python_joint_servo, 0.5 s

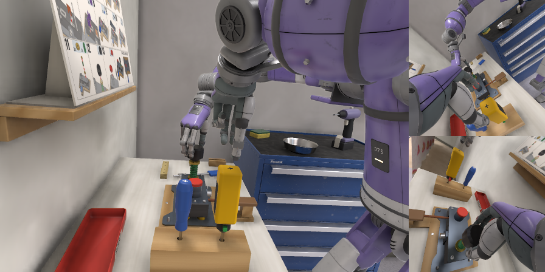R joints 115 71 -104 114 95 -43 -16, 459 -215 161, 0 -1 -100, 59 81 -1, 52, tips 16 13 124, 23 80 125, 7 80 125, -10 41 61. L joints 119 49 -89 108 118 -64 -40, 429 74 273, 0 0 -100, 8 100 0, 66, tips 15 -6 124, 24 -87 125, 6 -87 125, -10 -40 66. Torso joints 454. Base. Camera 552 501 403, -16 -95 -26, -99 14 9
right.servo_j([2.012, 1.241, -1.821, 1.989, 1.655, -0.742, -0.275])
right.gripper.move(0.052)
right.move_thumb(0.016, 0.013, 0.124)
right.move_index(0.023, 0.080, 0.125)
right.move_middle(0.007, 0.080, 0.125)
right.move_ring(-0.010, 0.041, 0.061)
left.servo_j([2.083, 0.860, -1.553, 1.893, 2.066, -1.121, -0.696])
left.gripper.move(0.066)
left.move_thumb(0.015, -0.006, 0.124)
left.move_index(0.024, -0.087, 0.125)
left.move_middle(0.006, -0.087, 0.125)
left.move_ring(-0.010, -0.040, 0.066)
torso.move(0.454)
base.move(0.000, 0.000, 0.000)

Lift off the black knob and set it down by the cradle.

right.servo_j([1.951, 1.210, -1.775, 2.248, 0.845, -1.054, 1.123])
right.move_thumb(0.015, 0.013, 0.124)
right.move_ring(-0.010, 0.040, 0.066)
left.gripper.move(0.067)
left.move_index(0.024, -0.088, 0.125)
left.move_middle(0.006, -0.088, 0.125)
left.move_ring(-0.010, -0.040, 0.067)
